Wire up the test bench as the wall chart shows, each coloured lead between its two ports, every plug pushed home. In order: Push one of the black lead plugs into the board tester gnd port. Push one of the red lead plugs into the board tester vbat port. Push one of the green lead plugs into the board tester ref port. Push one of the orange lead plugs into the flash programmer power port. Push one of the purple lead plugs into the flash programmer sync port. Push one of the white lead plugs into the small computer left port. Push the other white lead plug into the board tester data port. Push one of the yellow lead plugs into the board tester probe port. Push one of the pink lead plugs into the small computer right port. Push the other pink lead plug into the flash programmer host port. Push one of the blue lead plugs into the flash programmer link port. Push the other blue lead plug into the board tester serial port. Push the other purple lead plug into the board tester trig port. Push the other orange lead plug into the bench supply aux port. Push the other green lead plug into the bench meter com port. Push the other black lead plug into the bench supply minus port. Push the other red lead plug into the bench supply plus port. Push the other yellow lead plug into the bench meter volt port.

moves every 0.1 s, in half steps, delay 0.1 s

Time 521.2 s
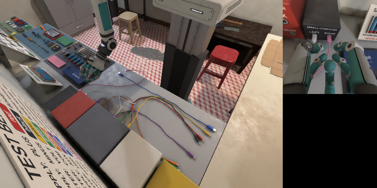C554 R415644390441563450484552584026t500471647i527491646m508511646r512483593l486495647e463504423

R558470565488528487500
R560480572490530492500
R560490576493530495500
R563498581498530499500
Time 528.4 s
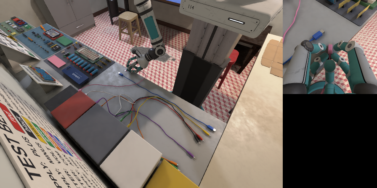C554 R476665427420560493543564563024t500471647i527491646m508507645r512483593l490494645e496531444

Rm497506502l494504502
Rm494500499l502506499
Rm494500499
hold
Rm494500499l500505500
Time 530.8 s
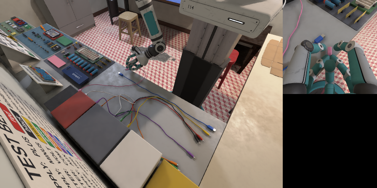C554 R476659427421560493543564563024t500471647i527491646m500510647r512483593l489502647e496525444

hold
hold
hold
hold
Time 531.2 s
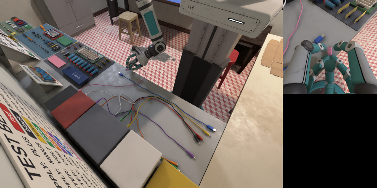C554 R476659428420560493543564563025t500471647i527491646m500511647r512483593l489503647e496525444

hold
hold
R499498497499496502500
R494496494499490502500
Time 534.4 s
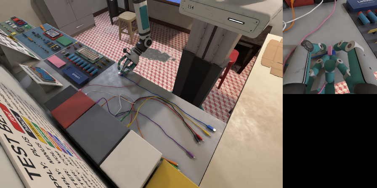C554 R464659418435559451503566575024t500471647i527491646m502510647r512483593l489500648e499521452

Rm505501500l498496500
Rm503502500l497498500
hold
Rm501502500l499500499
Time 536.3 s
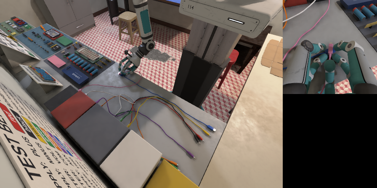C554 R464662419429557459510566574027t500471647i527491646m508512646r512483593l486495647e498525450

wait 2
Rm498497500l504501500
hold
Rm498497500
Rm498497499l506502498
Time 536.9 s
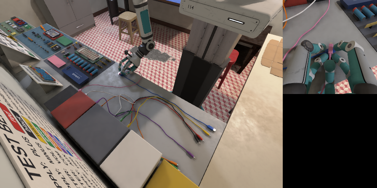C554 R464662419429557459510566574025t500471647i527491646m507510647r512483593l489496647e498525450

Rm497496499
Rm497496499
hold
hold
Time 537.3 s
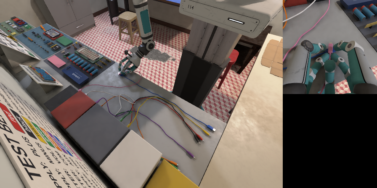C554 R464662419429557459510566574023t500471647i527491646m506507647r512483593l492497647e498525450

hold
R502492501
R502486501
R501482498
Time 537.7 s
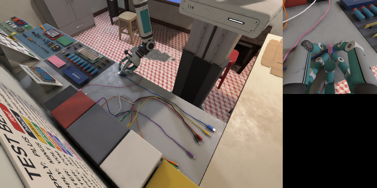C554 R464661419429557459510566574023t500471647i527491646m505507647r512483593l492497647e498525450

R503484497
R503488499
hold
hold
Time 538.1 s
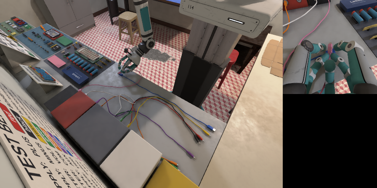C554 R464659419429557459510566574023t500471647i527491646m505507647r512483593l492497647e498522450

hold
hold
hold
hold
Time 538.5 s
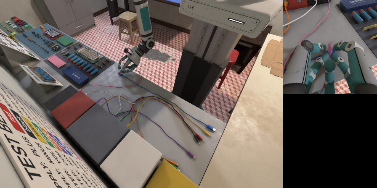C554 R464659419429557459510566574023t500471647i527491646m505507647r512483593l492497647e498522450

R498498493500498500500
R492498487500496500500
R484498478500492500500
R479498468500488500500
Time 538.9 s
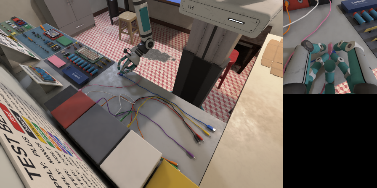C554 R463659417430557457509566575023t500471647i527491646m505507647r512483593l492497647e498521449

R474498459500484500500
R469498454500482500500
R467496448499482502500
R469494447497482501500
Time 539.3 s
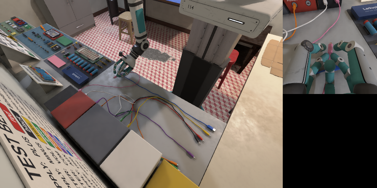C554 R457658408436557449500566575023t500471647i527491646m505507647r512483593l492497647e495521442

R470490445498482499500
R468488445500480500500
R469488443499480502500
R468488440499482502500
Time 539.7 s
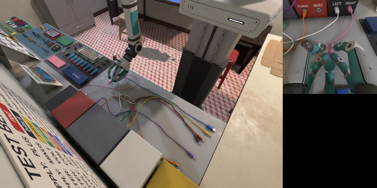C554 R450657395443557440489567574023t500471647i527491646m505507647r512483593l492497647e492520433

R470490441497486501500
R470490441497488501500
R470492441497492503500
R470496441
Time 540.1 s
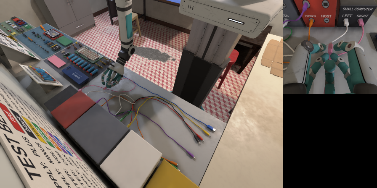C554 R443655382449556434481567571023t500471647i527491646m505507647r512483593l492497647e490520423

R473500444497498501500
R474502447
R475504451499502502500
R475504456502504501500
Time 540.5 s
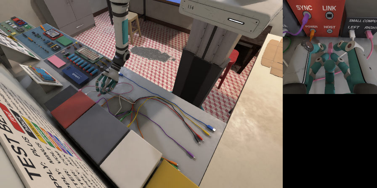C554 R437656370450554433479568570023t500471647i527491646m505507647r512483593l492497647e489522413

R479504463
R483504471500502500500
R489502482
R492500491
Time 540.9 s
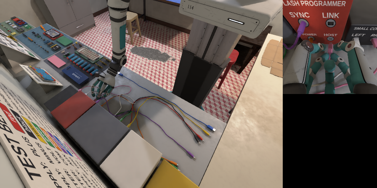C554 R432657362449555434481568571023t500471647i527491646m505507647r512483593l492497647e489524406

R497498497
hold
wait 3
R504496501
hold
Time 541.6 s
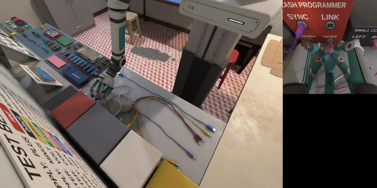C554 R431657362449555434481568571023t500471647i527491646m505507647r512483593l492497647e489525405

hold
hold
R498498499496500492500
R496498499492498487500
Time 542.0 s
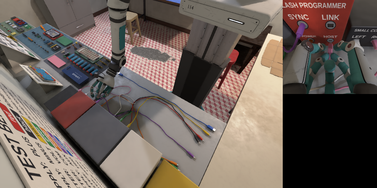C554 R431657362449555434481568571023t500471647i527491646m505507647r512483593l492497647e489524405

R496498499489496483500
R496498499491496484500
R498496499495498490500
R503496499497500497500
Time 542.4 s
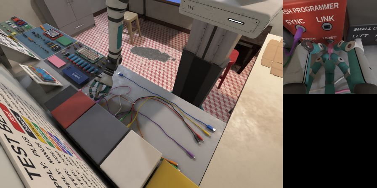C554 R430657361457556429488574566023t500471647i527491646m505507647r512483593l492497647e489525407

hold
R502498501
hold
hold
R501498498
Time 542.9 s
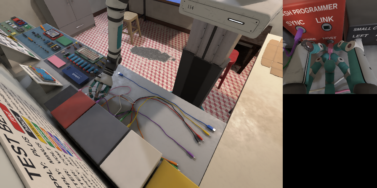C554 R430657361457555429489575565023t500471647i527491646m505507647r512483593l492497647e489526407

R499498496
R500498494
R498498495
R498496495m497497497
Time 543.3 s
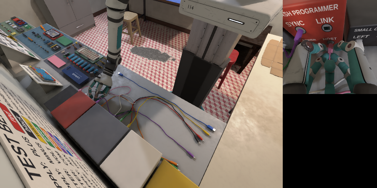C554 R430657360457555429489575565023t500471647i527491646m505507647r512483593l491497647e489526407

R498496495m496496496
Rm496495496
Rm495493495
Rm496493496
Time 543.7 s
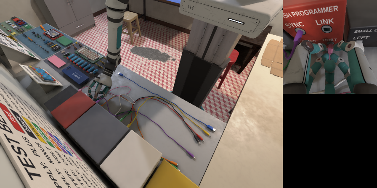C554 R429657360457555429489575565023t500471647i527491646m505507646r512483593l491497647e489526406

hold
Rl505502497
R502498501l506502497
R504498501l504501498
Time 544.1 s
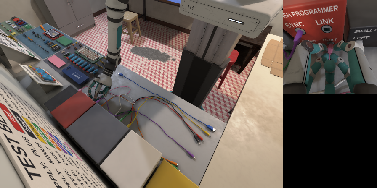C554 R429657360457555429489575565023t500471647i527491646m505507646r512483593l491497647e489526406

R504498501l503501498
R504498501m495494496l503502499
R503498499l502502499
R501498498m494495496
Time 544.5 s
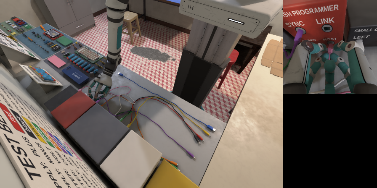C554 R430657360457555429489575565023t500471647i527491646m505506646r512483593l492496647e489526406

R499496496m493495495
R498496495m492494495
R498498495m493494495
hold
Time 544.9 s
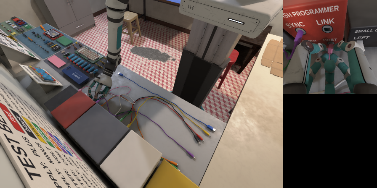C554 R429657360457555429489575565023t500471647i527491646m504507646r512483593l490497647e489526406

Rm495493495l504501498
Rm496492495
Rm497491495
R497496497m498491495
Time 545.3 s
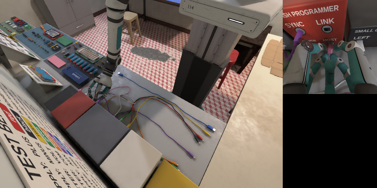C554 R429657360457555429489575565022t500471647i527491646m503507646r512483593l490497647e489526406

R493496496m499490495
R492496493m499490495
R492496493m500490495l506502497
Rl506502498
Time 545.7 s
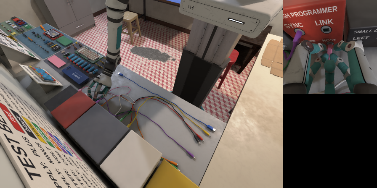C554 R429657360457556429489575565022t500471647i527491646m504506646r512483593l490497647e489526406

Rl505503498
hold
Rl505504498
hold
R491498490
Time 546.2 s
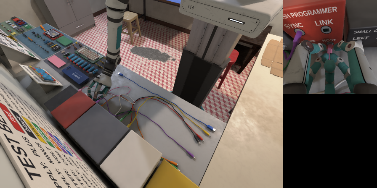C554 R429657360457556429489575565022t500471647i527491646m504505646r512483593l491497647e489526406

hold
R489500488l503500498
Rl505500497
R489498488m500492497l507500496
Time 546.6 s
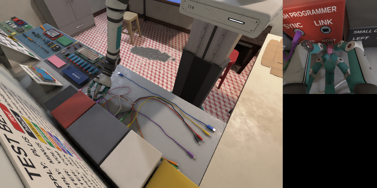C554 R429657360457556429489575565022t500471647i527491646m504506646r512483593l492498646e489526406

Rm500493497
Rl507500497
Rl506499498
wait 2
R489496488
R487496487
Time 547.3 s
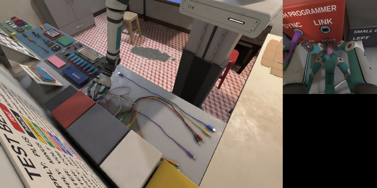C554 R429657360457556429489575565022t500471647i527491646m504506645r512483593l491498646e489527406

R488496485
R490496486
hold
Rl505499498
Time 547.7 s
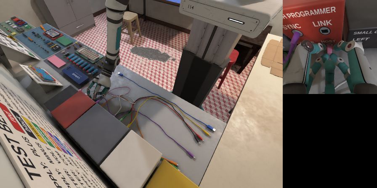C554 R428657359457556429489575565022t500471647i527491646m504506645r512483593l492497646e489527405

Rl505500498
Rl504500499
hold
R494496487
R494496485m500495498
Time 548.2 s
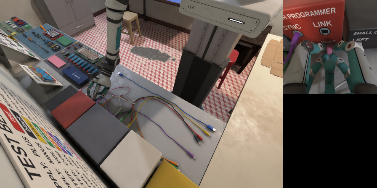C554 R428657359457556429489575565022t500471647i527491646m504506645r512483593l491498646e489527405

R499498491
R501498496
R504498501
R507496504l503500499
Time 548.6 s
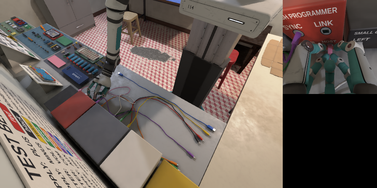C554 R428657359457556429489575565023t500471647i527491646m504507646r512483593l492498647e489526405

R507496504
Rm499496498
hold
hold
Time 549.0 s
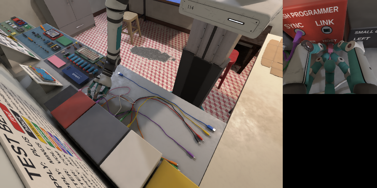C554 R429657359457555429488575565023t500471647i527491646m506505646r512483593l493496647e489526406

Rm501505500l496500500
hold
Rl496500500
Rm500502501l498500500
hold
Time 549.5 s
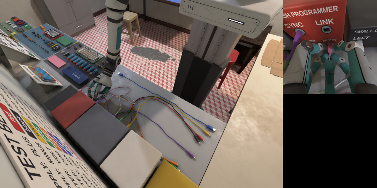C554 R429657360457555429489575565025t500471647i527491646m507509646r512483593l489496647e489526406

hold
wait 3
R503494503
R506488506
R511480512
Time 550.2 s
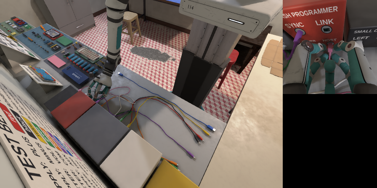C554 R429657360457555429489575565025t500471647i527491646m507510647r512483593l488496647e489526406

R512474519
R517468529500502500500
R521466537500504500500
R526466541502510501500
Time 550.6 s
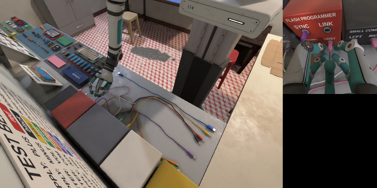C554 R432651365456555429489575565025t500471647i527491646m507510647r512483593l488496647e489520409

R528468541502516501500
R529472539502522501500
R528478535501526503500
R529484531504532501500
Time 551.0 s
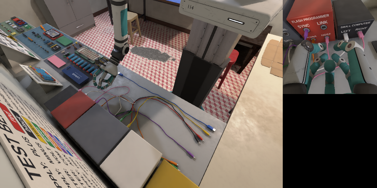C554 R437645374447556436498574567025t500471647i527491646m507510647r512483593l488496647e490511413

R530488529504536501500
R529492527504536501500
R529494527504536501500
R528496529504536501500
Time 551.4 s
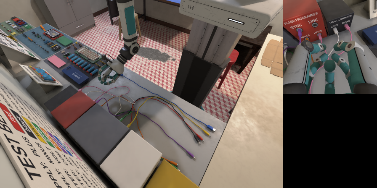C554 R443643381432557454515573567025t500471647i527491646m507510647r512483593l488496647e490506411

R530498529504538499500
R528500529504538499500
R527502526504536499500
R529502527504536499500
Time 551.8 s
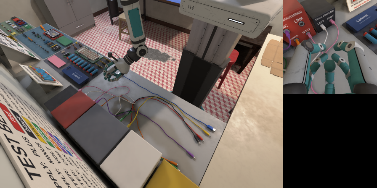C554 R448643388423558475533571563025t500471647i527491646m507510647r512483593l488496647e491505404

R528502529504538499500
R526502528504538499500
R527502526503538499500
R527502526503538499500
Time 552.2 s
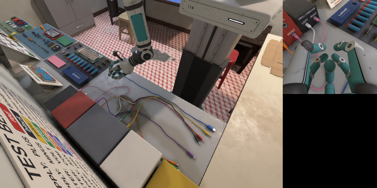C554 R454644395420559498549568553025t500471647i527491646m507510647r512483593l488496647e492506395

R524504527504536499500
R524506527504536499500
R523510525503538499500
R522514522503538497500
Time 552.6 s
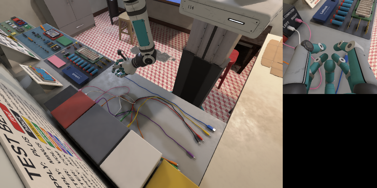C554 R459645402423560521563567540025t500471647i527491646m507510647r512483593l488496647e494507385

R520518522503536497500
R518522521501534496500
R518526521501532498500
R516524520501526498500
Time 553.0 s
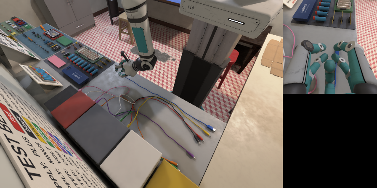C554 R463649407432561541572565523025t500471647i527491646m507510647r512483593l488496647e496509378

R513520517501520498500
R510514514501514498500
R508510509501508498500
R504504506
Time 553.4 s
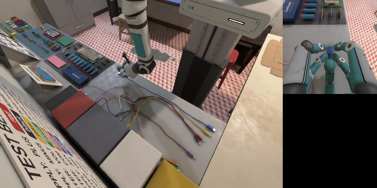C554 R466654410439561550576564514025t500471647i527491646m507510647r512483593l488496647e496514376

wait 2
R502498501
R502500501
R499512502501498503500
R497526503501496503500
